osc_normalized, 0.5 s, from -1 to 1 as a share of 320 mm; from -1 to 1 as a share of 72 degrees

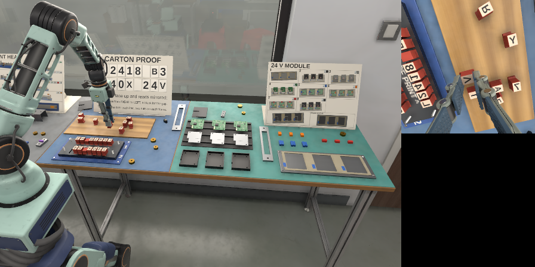R 533 -46 67, 1 0 -100, 100 -1 1, 20. Base. Camera -456 -591 746, 80 10 -59, 11 -99 -2

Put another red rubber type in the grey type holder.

[-0.083, 0.067, 0.032, 0.024, -0.026, -0.409, 0.85, 0.000, 0.000, 0.000]
